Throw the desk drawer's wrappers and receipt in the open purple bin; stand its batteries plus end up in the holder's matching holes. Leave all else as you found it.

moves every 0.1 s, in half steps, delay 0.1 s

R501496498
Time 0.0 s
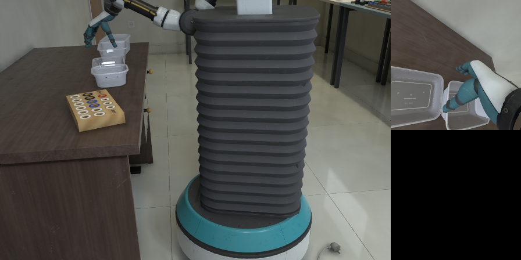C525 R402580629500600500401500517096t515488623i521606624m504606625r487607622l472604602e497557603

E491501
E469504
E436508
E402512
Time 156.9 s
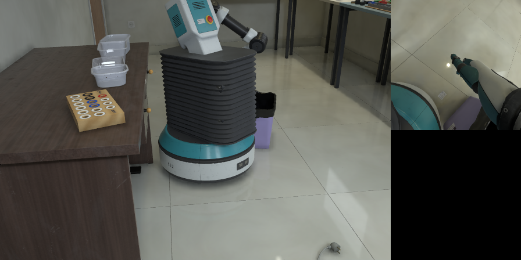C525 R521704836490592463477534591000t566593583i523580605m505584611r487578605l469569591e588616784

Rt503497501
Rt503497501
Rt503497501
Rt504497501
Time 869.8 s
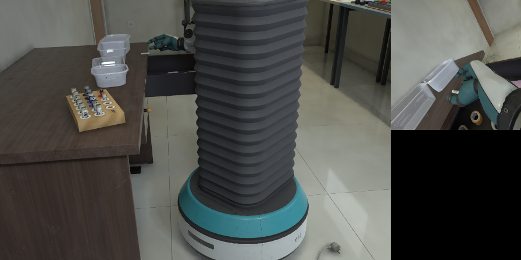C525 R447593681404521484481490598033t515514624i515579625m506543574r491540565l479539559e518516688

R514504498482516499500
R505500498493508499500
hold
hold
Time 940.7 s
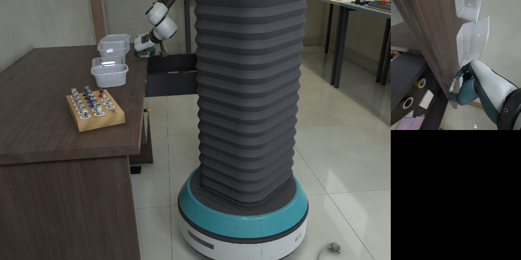C525 R441601662493564576400500491025t515519624i515573625m507545564r490542557l478541552e497512678

hold
hold
Rt500504500i500496500r500500501
R501496497t500502500i500499500r500499500
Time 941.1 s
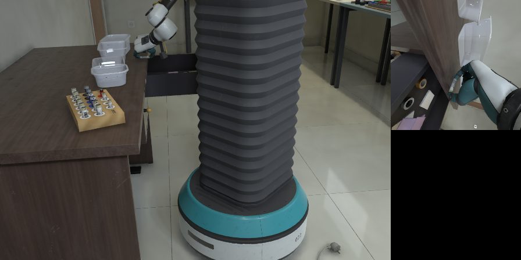C525 R441601662493564576400500491025t515519624i515573625m507544566r490542559l479540553e498512678

R501494497t500499500i500501500r500500499
R499492498t500497500i500503500r500500499
R499490498t500496500i500504500
R499486498i500504500r500500501
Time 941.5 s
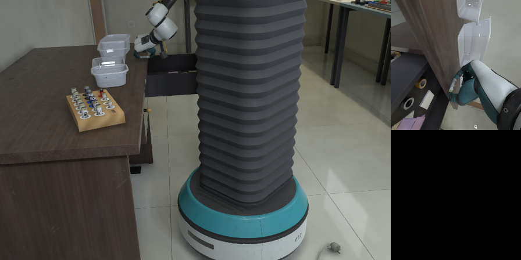C525 R440600662493564576400500491029t515516624i515576626m507544566r490542558l479540553e497512679

R501478497m500499504r500500503l500500502
R501468497m500500506r500500504
R501458497m500500506l501498503
R504452498499502503500l501498503
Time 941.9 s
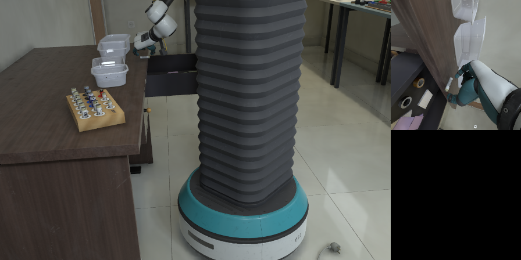C525 R441596661493564576400500491032t515514624i515579626m507544571r490542561l479540555e494508681

R514460502486518517500m500500502r500500502
R528474503472534535500l500500502
R528490505457546550500r500500502
R523498503452548559500m500500501r500499501
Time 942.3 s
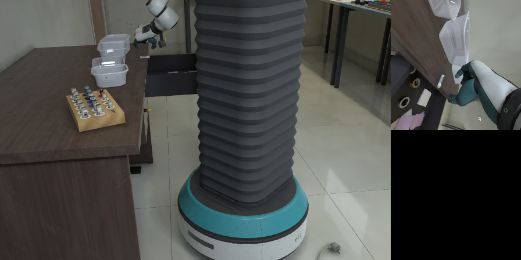C525 R445590662493575566403481511032t515514624i515579626m506544574r490542564l479539558e494503684

R516500502448548565500r500499501l500500501
R514502502448546565500
R512502503444544567500r500499501
R512502503444540565500
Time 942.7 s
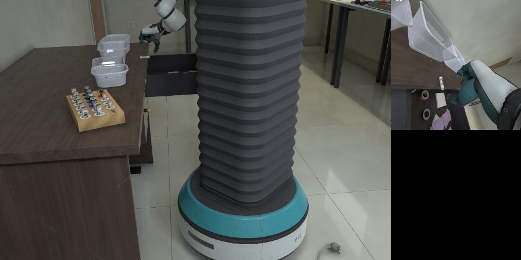C525 R447591662477587544423456546032t515514624i515579626m506544574r490541565l479538559e502506684

R511504504442538566500
R511504506442536566500
R512504508441534564500
R512506508438530563500
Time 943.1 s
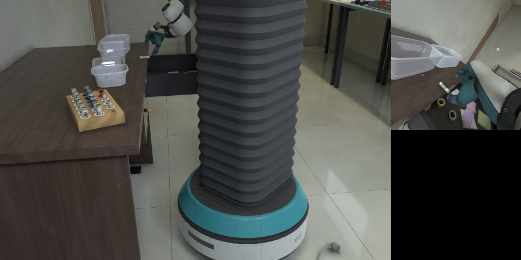C525 R448592663443580517464457583032t515514624i515579626m506544574r490540566l479538559e512508682

R510508508439526560500
R508512507443520554500
R507516506448514545500
R504518505457508535500
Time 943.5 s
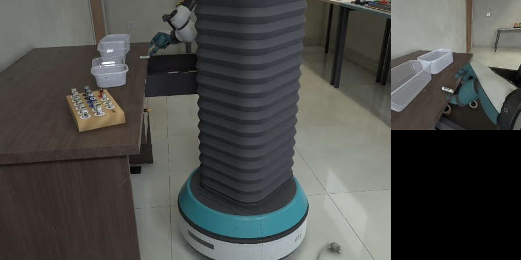C525 R448594664420560502487480597032t515514624i515579626m506544574r490540566l479538559e519511680

R503516503469504523500
R501512502480502513500
R500506500490500507500
hold
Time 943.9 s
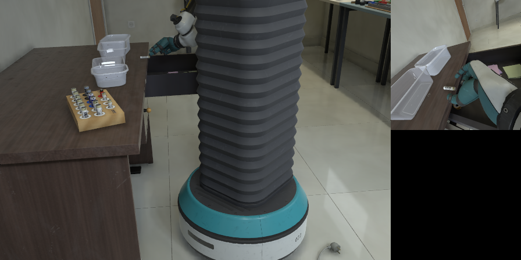C525 R448597664412547493491499600032t515514624i515579626m506544574r490540566l479538559e521512678

R502498499
R502498499500500500500
hold
hold
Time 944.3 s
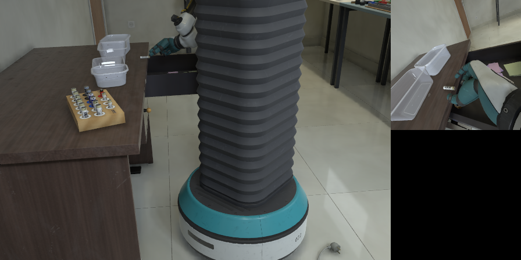C525 R449597664412547492491499600032t515514624i515579626m506544574r490540566l479538559e521512678

R499496498
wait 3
R492504497500496500500t500512500i500488500
R485510496500494500500
R482516495500494500500t500511500i500488500
R487516495t500503500
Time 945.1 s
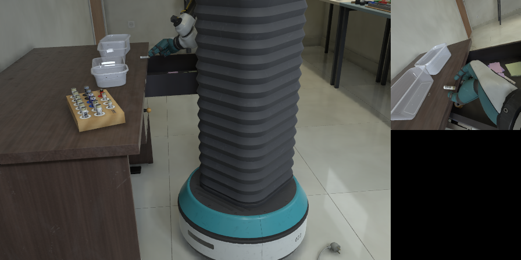C525 R446599664412547490488499599015t515525624i515567626m507544574r490540566l479538559e520513677

R494514496t500503500
R499512498t500499500i500498500
Rt500504499i501494498m500500499l500501500
R498502496t501509498i502491497m500500497r500500497l501501498
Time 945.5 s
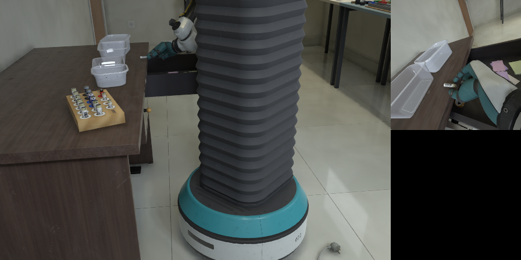C525 R446602664412547490488499599011t515527624i515562625m507544574r490540566l479539559e520515675

Rt500502500i500502500m499500500r500500501l500500501
Rm500500501r500500501l500500501
hold
Ri499505501
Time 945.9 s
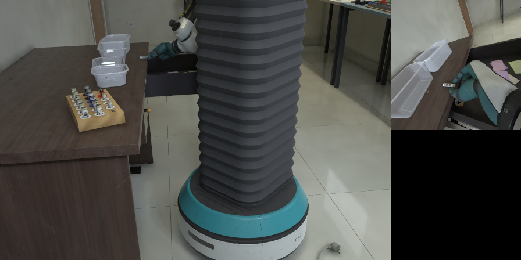C525 R446602664412547489488499599006t515531624i516560624m506544574r490540566l479539560e520516675

Rt500499501
Rt500504500i500499501
Rt500505500
Rt500506500i500497501
Rt500504500i500496500
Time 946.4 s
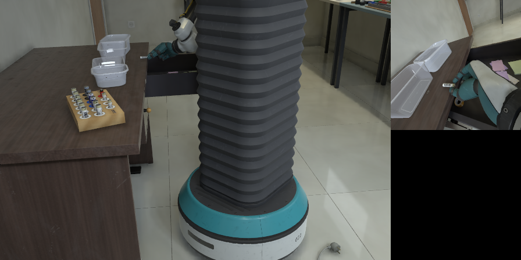C525 R446602664412547490488499599003t515534624i516560626m507544574r490540566l479539560e520515675

Rt500504500i500495500
Rt500505500i501494500
Rt500503499i500496499
Rt500507497i501492496m500500498r500500498l500500498
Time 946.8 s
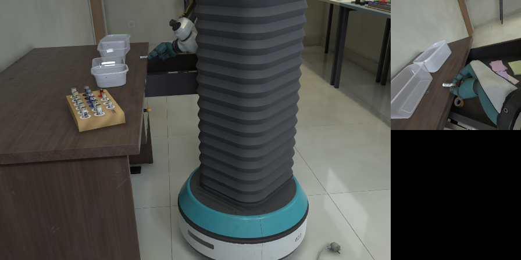C525 R446602664412547490488499599000t515536625i516558627m507544574r490540566l479539560e520515676

Rt501511496i502488495m500500497r500500497l501500497
Rt501511496m500500497
Rm500500497r500500497l501501497
Rm500500497r500500497
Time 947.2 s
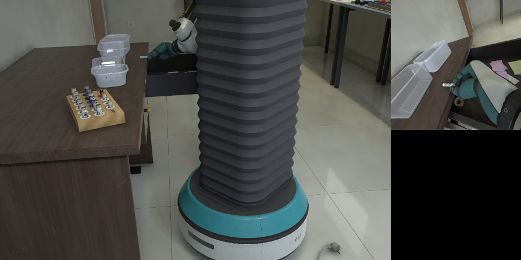C525 R446602664412547490488499599000t515537624i516558625m507544571r491540563l479539556e520515675

Rm500500497l500500498
Rm500500497r500500497l500500498
hold
R496492495m500500497r499501497l500501498
R496476495
